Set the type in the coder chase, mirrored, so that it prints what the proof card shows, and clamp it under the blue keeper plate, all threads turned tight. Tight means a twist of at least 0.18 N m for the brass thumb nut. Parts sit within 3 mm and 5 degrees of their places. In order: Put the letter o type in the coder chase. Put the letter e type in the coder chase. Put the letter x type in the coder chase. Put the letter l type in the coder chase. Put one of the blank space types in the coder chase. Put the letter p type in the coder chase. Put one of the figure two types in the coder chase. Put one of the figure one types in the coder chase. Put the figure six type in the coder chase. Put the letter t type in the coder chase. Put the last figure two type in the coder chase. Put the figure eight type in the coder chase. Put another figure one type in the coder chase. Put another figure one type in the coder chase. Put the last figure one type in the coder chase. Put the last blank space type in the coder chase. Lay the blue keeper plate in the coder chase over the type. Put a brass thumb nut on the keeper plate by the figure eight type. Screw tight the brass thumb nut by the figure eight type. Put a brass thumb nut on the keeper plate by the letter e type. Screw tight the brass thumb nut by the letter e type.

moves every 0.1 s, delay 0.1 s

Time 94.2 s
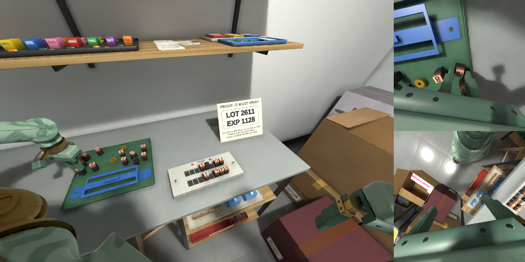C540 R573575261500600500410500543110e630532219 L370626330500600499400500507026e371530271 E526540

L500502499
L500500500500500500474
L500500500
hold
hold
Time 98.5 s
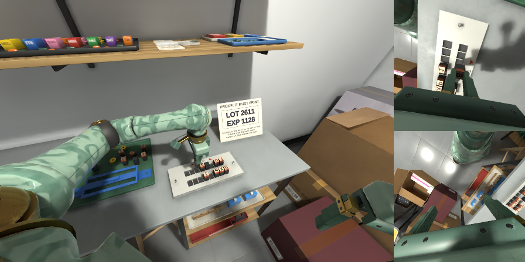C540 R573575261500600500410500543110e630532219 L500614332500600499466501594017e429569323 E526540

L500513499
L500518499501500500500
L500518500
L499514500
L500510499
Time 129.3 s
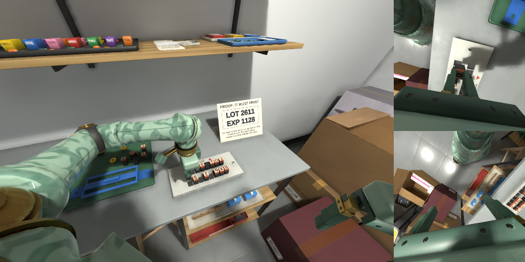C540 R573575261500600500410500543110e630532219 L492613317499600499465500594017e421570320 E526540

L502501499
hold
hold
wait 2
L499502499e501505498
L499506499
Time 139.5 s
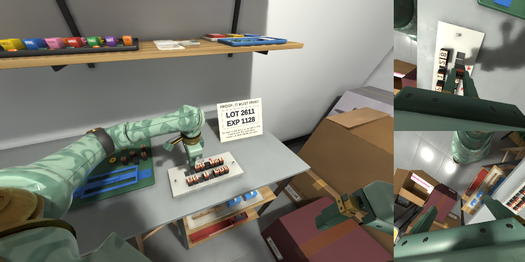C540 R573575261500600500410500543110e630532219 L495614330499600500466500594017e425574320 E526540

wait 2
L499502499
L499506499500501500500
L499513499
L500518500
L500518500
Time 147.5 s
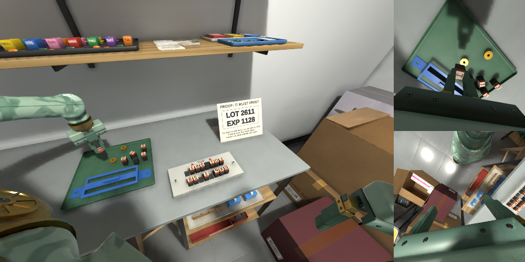C540 R573575261500600500410500543110e630532219 L394611344499600500565501576017e375527281 E526540

L566497486500535499500
L566498486499535500500
L564498486499535500500
L564499486500535499500
L565499486500534499500e522554530
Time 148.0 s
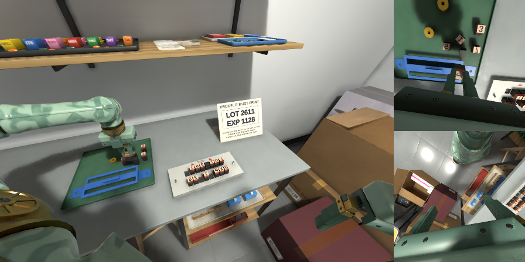C540 R573575261500600500410500543110e630532219 L431610336499600499599501515017e377539288 E526540

L565500486500534500500e532555534
L565500487500535500500
L565501487500535500500
L564501486500534500500
L565501485500534500500
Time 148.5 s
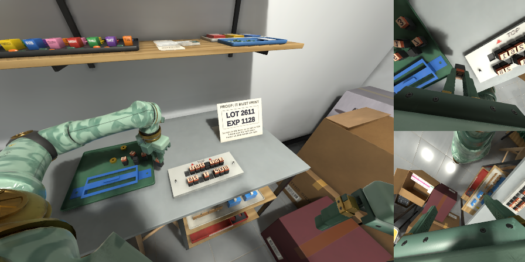C540 R573575261500600500410500543110e630532219 L465610329499600500588500453017e395565306 E526540

L563501486499534499500
L558502487499531499500
L550503489500527499500
L540504491501522499500
L531505493500517499500e533513502
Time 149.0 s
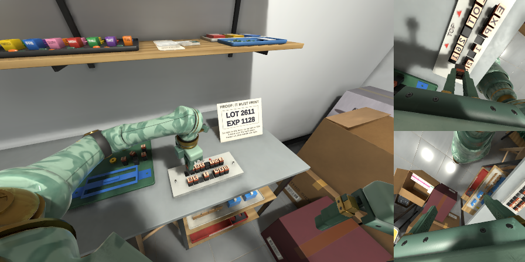C540 R573575261500600500410500543110e630532219 L495611323499600499550500413017e423575318 E526540

L522506494500512500500e523513499
L515507496500508500500
L509504498500505500500
L504502499
L501500499500501499500
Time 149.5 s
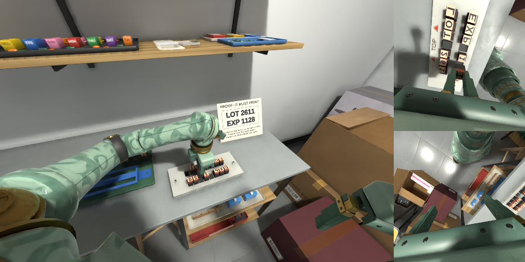C540 R573575261500600500410500543110e630532219 L504614321499600499534500406017e435580319 E526540

hold
hold
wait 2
L500502500
L500506500e499500499
L500513499e498503498
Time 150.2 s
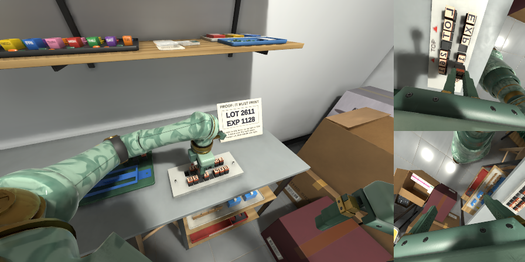C540 R573575261500600500410500543110e630532219 L504614321500600499534499406017e435581318 E526540

L500518500
L500518499
L500514500
L499510500
L499508500
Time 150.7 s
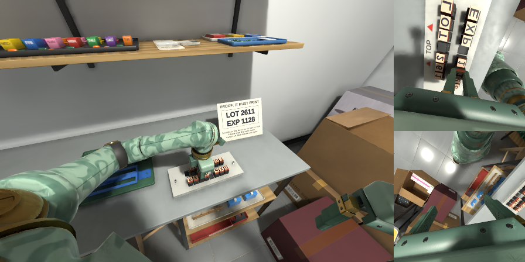C540 R573575261500600500410500543110e630532219 L504622321500600499534499406017e435585316 E526540

L500507499
L500507499
hold
L500501500
hold
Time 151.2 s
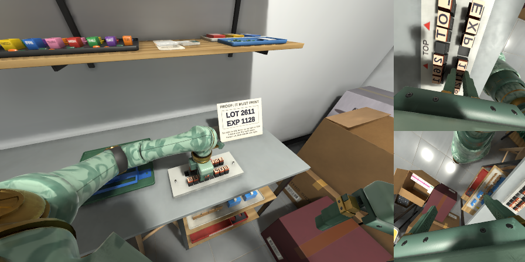C540 R573575261500600500410500543110e630532219 L504626321500600499534499406017e434588314 E526540

hold
L500500499500500500510
L500500499500500500509
hold
hold
L500495500
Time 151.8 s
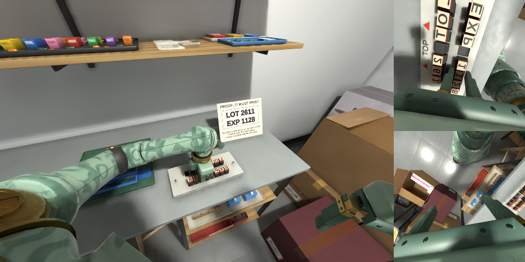C540 R573575261500600500410500543110e630532219 L504626321500600499534499406026e435588314 E526540

L500487500
L496483501500497500500
L491485503500493500500
L483488506500486500500
L475491510500479500500
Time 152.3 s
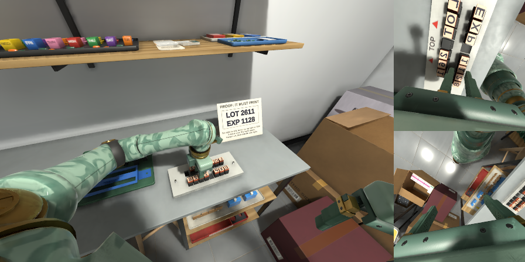C540 R573575261500600500410500543110e630532219 L502620322500600500540500408026e433583317 E526540

L468493513500473500500
L462494514500468500500e464487495
L459495515500465500500e462487492
L458496516500464500500e462485490
L458497516499465501500e464483489
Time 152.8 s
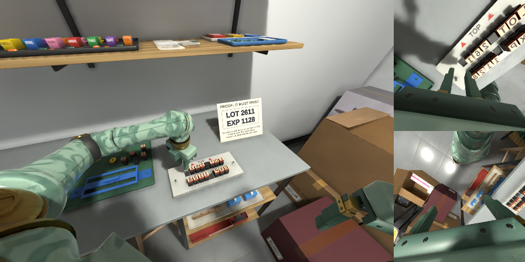C540 R573575261500600500410500543110e630532219 L484617329500600500582500443026e416576315 E526540

L457497516499465501500e465482487
L458498516500465500500
L458499516500465500500
L458499516500465500500
L458499516500464501500
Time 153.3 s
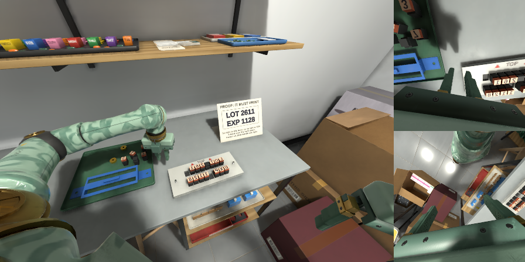C540 R573575261500600500410500543110e630532219 L464616337500600499600500497026e398567308 E526540

L458501516500464501500
L458501516500465500500
L458502516500465500500
L458502516500465500500
L461503514500467501500
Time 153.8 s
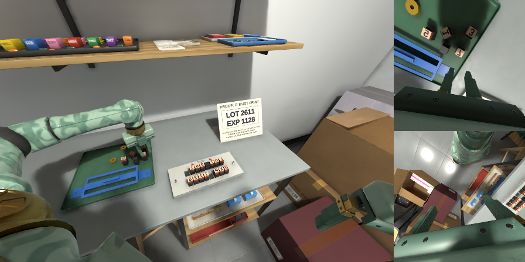C540 R573575261500600500410500543110e630532219 L440617346500600499577500564026e386557300 E526540

L464504513500470501500
L470505511501475500500
L476506509501480500500
L482507506500485501500
L488509504500490500500
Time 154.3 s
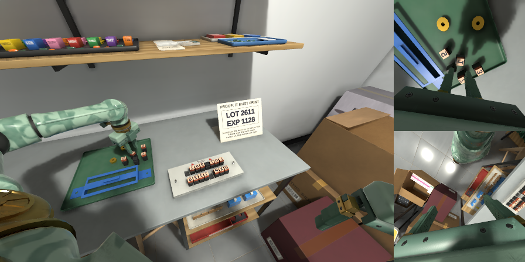C540 R573575261500600500410500543110e630532219 L424620352500600500540500592026e382551295 E526540

L492508503500494500500
L495504501500497500500
L498501500500498500500
hold
hold
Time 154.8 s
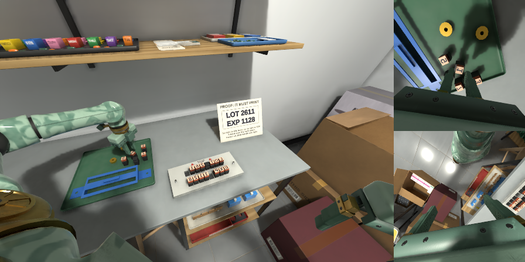C540 R573575261500600500410500543110e630532219 L420622353500600499531501595026e381551295 E526540

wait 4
L500504500
L500509500
L500511500
L500511500
L500509500
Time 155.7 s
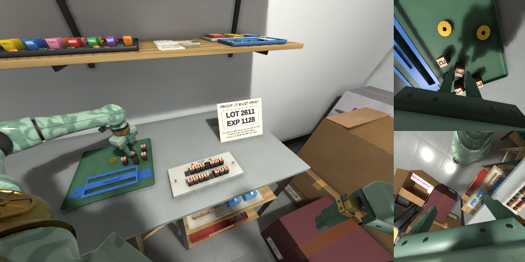C540 R573575261500600500410500543110e630532219 L421625353500600499531501595026e382552295 E526540

L500505499
L500502499
L500500499501501501474
hold
L500499500500500500500
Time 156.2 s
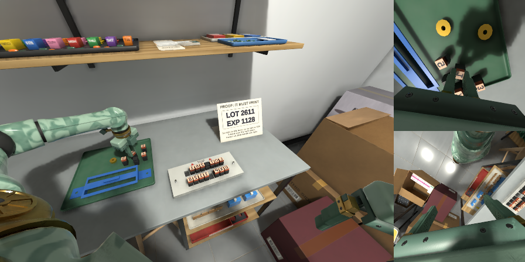C540 R573575261500600500410500543110e630532219 L421628353499600500532500595017e382554295 E526540

hold
L500498500
L500492500
L500483500
L500472499
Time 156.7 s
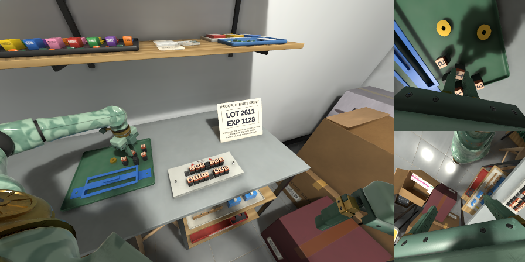C540 R573575261500600500410500543110e630532219 L421626353500600500532500595017e382553295 E526540

L500466499500501500500
L505472498500505500500
L510483496500510500500
L518491493499518500500
L523494491499524500500
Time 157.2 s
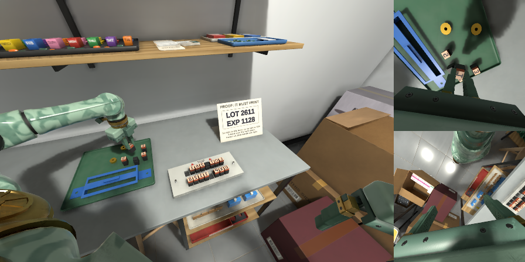C540 R573575261500600500410500543110e630532219 L423614352499600500539500592017e381549294 E526540

L529495489500530500500
L533495488500533500500
L534495487500535500500
L535495487500536499500
L534496487499535499500
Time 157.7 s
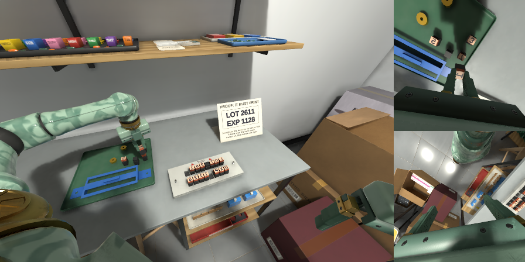C540 R573575261500600500410500543110e630532219 L438611347499600500581501559017e385554298 E526540

L534497487499535500500
L534498487500535500500
L535499487500536500500
L535499487500535500500
L534499487500535499500
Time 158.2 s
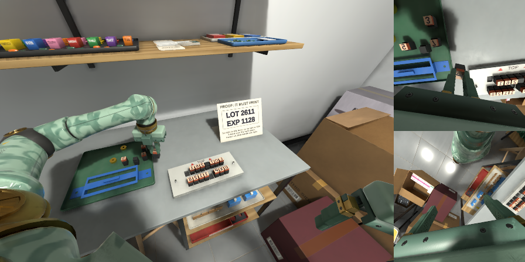C540 R573575261500600500410500543110e630532219 L457610340499600500600501491017e393562306 E526540

L534499487500535499500
L534500487500535500500
L534501487500535500500
L534502487500535500500
L531502488500532499500
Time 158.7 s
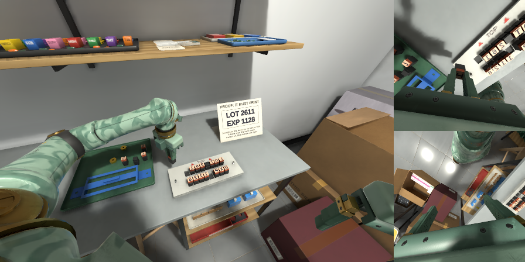C540 R573575261500600500410500543110e630532219 L474610334500600500579500438017e406570313 E526540

L527503490500527499500
L521504492500522500500
L516504494500517500500
L512505495500512500500e513511499
L508507496500509500500
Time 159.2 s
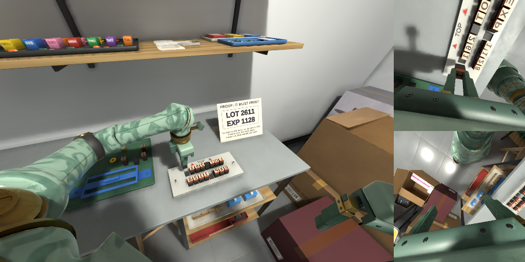C540 R573575261500600500410500543110e630532219 L486612329500600499542500409017e418575316 E526540

L505505497500505500500
L502502499500502500500
L501500500500501500500
hold
hold
hold
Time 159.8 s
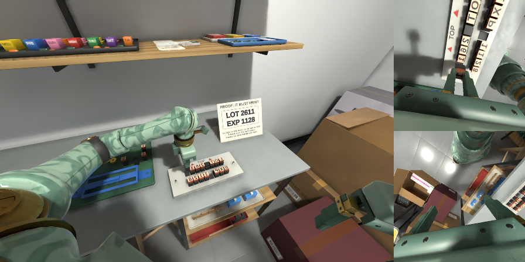C540 R573575262500600500410500543110e630532219 L489614329500600499534499406017e421579316 E526540

hold
L499502499
L499506499501500500500
L499513499
L500519499
L500518500
L500514500
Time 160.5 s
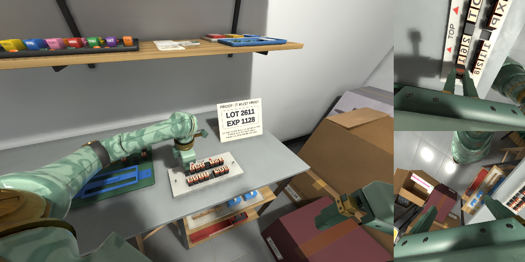C540 R573575262500600500410500543110e630532219 L489619328499600500534500406017e421583313 E526540

L500510500
L500509499
L500507499
L500507499
L500504500
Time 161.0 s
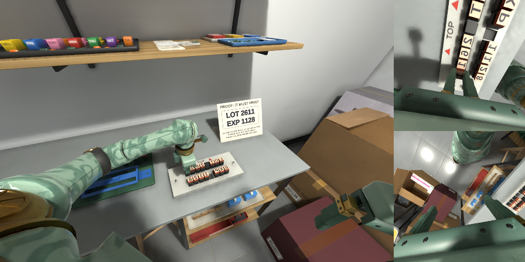C540 R573575262500600500410500543110e630532219 L489625328500600500534500406017e422587311 E526540

L500501500
hold
hold
L500500500500500499510
L500500500500500499509
hold
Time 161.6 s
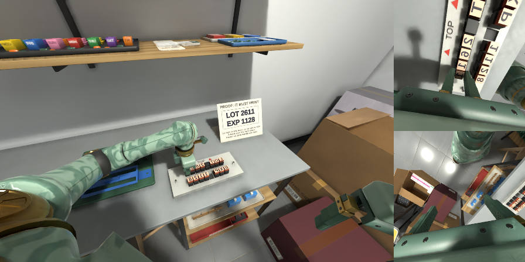C540 R573575262500600500410500543110e630532219 L489626328500600500534500406026e421588310 E526540

hold
L500495499
L500487499
L498483500500498500500
L495485502500493500500
L490490503500486500500e491491503
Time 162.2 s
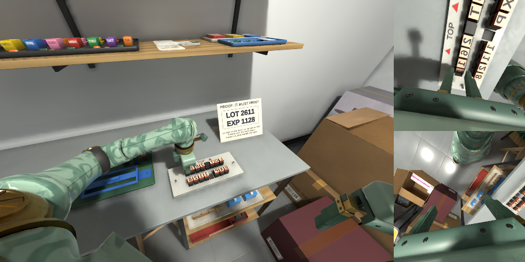C540 R573575262500600500410500543110e630532219 L489622328500600500535500406026e421585312 E526540

L485493503500480500500e487492500
L481494504500474500500e483489499
L478494506500469500500e480486498
L477495507499467500500e479486497
L476495506499466500500e478486496
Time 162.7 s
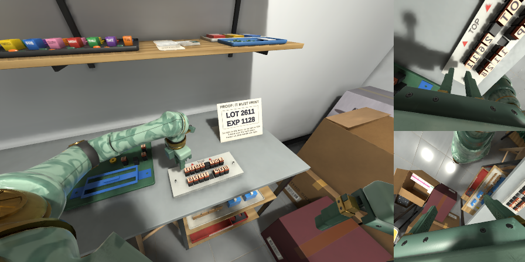C540 R573575261500600500410500543110e630532219 L482619330500600500563500423026e413579312 E526540

L476496506500466500500
L476497506500466500500
L476497506500466500500
L476498506500466500500
L477498506500466501500
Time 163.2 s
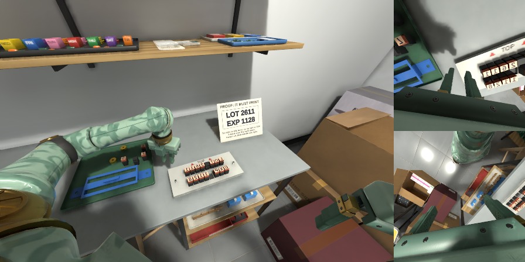C540 R573575261500600500410500543110e630532219 L469616334500600500598500480026e401571309 E526540

L476499506500466501500
L476499506500467500500
L476499506500467500500
L476499507500466500500
L476500506500466500500
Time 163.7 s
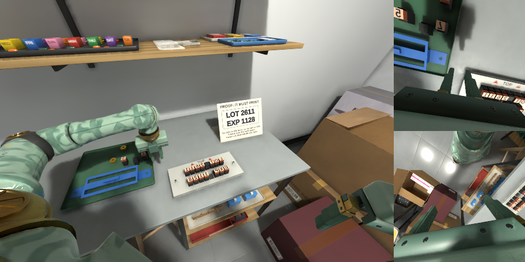C540 R573575261500600500410500543110e630532219 L457616337500600500594500535026e392564304 E526540

L476501506500466500500
L476501506500466500500
L477502506500466500500
L477502506500466500500
L476503506500466500500
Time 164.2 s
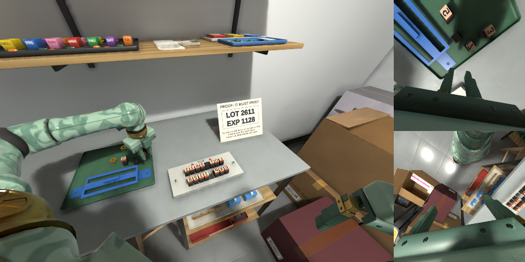C540 R573575261500600500410500543110e630532219 L444617340500600500550500587026e385556299 E526540

L476503506500467500500
L477504506500469500500
L480504505500472500500
L483505504500476500500
L486505503500481500500
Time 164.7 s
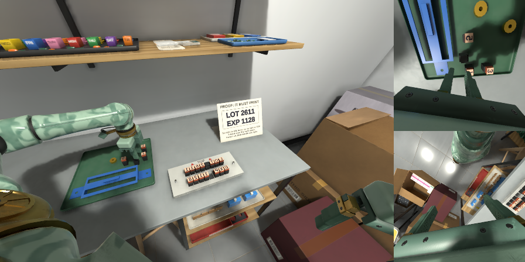C540 R573575261500600500410500543110e630532219 L432619344500600500494500600026e381550294 E526540

L490506503500486500500
L493507502500490500500
L496506501500493500500
hold
L499500500500499500500
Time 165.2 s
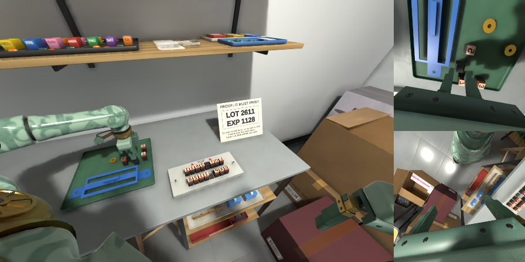C540 R573575261500600500410500543110e630532219 L427622345500600499469501595026e380549293 E526540

hold
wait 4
L500504499
L500509499500499500500
L500512500
L500511500
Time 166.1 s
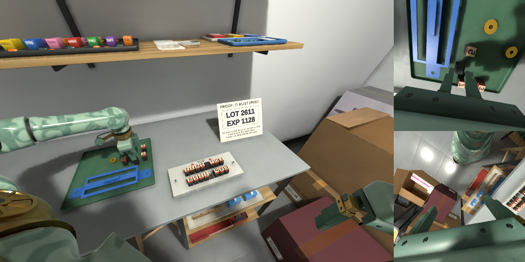C540 R573575261500600500410500543110e630532219 L427623345500600499468501595026e380550293 E526540

L500508500
L500505499
hold
L499500500501500500474
L500500500
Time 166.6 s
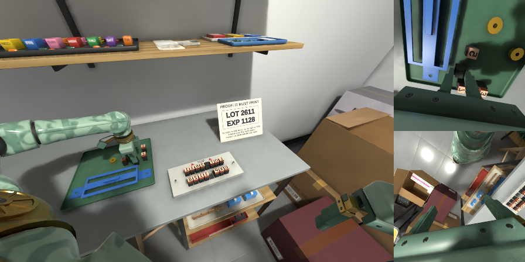C540 R573575261500600500410500543110e630532219 L427628345500600499467501595026e381552294 E526540

hold
hold
L500498500
L500492500
L499483500
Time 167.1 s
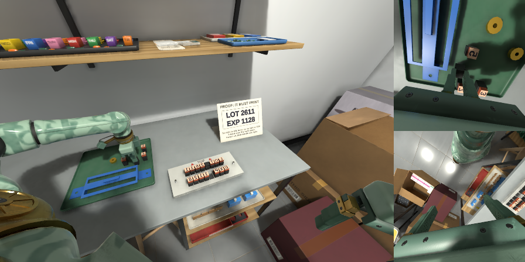C540 R573575261500600500410500543110e630532219 L427628345500600500467500595017e381551294 E526540

L499472499
L501466498
L509471497
L519482495
L533489493
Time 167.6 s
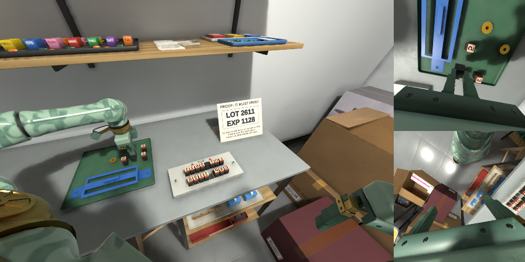C540 R573575261500600500410500543110e630532219 L429614344500600500467500595017e379547293 E526540

L545492490
L555494487
L561495486
L564496485
L565496485500499500500
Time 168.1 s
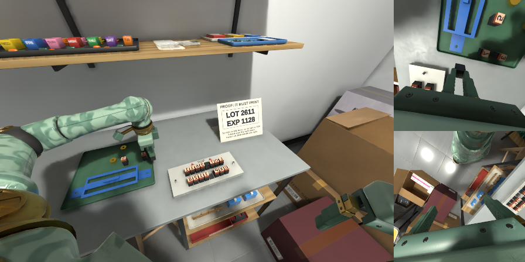C540 R573575261500600500410500543110e630532219 L455611339500600500467500595017e390559303 E526540

L566497484
L565498485
L565499485
L563499485e558508520
L558500485e554508514
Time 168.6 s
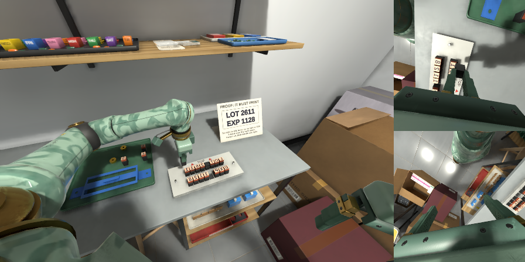C540 R573575261500600500410500543110e630532219 L489610331499600500467500594017e417567319 E526540

L550502487e548506508
L540504490e539505504
L532504492e530505501
L523507494
L515507496
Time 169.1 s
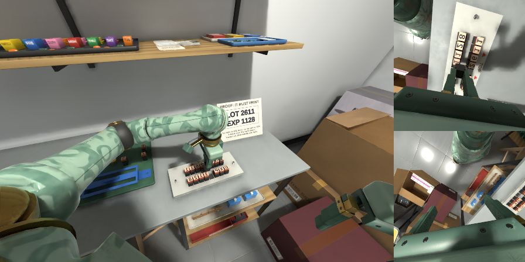C540 R573575261500600500410500543110e630532219 L512611326499600500467500594017e440570324 E526540

L508507498
L504505499
hold
hold
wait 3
L500502500
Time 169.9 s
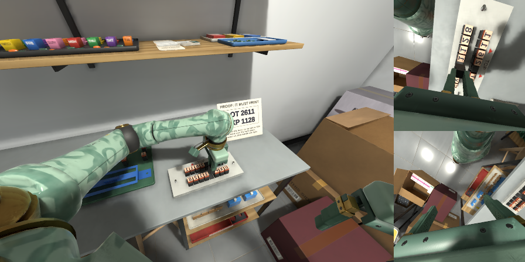C540 R573575261500600500410500543110e630532219 L515614325500600500467500594017e445573323 E526540

L500505500
L500512499
L500518499500499500500
L500519499
L500515500
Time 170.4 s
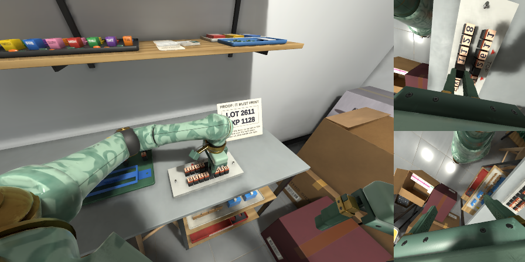C540 R573575261500600500410500543110e630532219 L515619325499600500466500594017e445576322 E526540

L500510500500500500500
L499508500
L499507500
L500507500e501508496
L500504499
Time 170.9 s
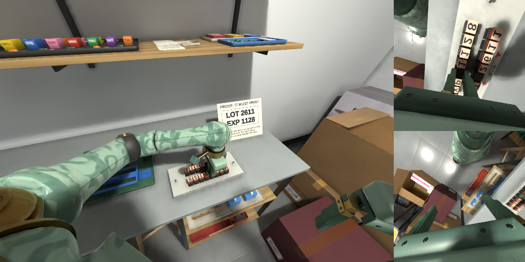C540 R573575261500600500410500543110e630532219 L515625325499600499466500594017e444580320 E526540

hold
hold
L500500500500500500510
L500500500500500500509
hold
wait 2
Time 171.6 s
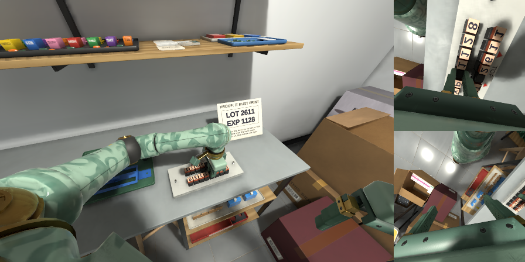C540 R573575261500600500410500543110e630532219 L515626325499600499466500594018e445581319 E526540

hold
L500498499
L500491499
L499483500
L499480500
L498482499500500500540
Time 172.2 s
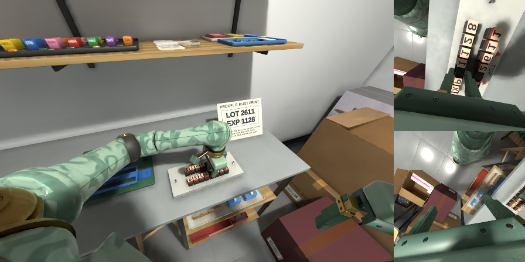C540 R573575261500600500410500543110e630532219 L515623325499600500466500594026e445579320 E526540

L491485499500496500540
L480487499500491500540
L466490498500486500512
L455493498499481500500e455491498
L444496497499476500500e445492491
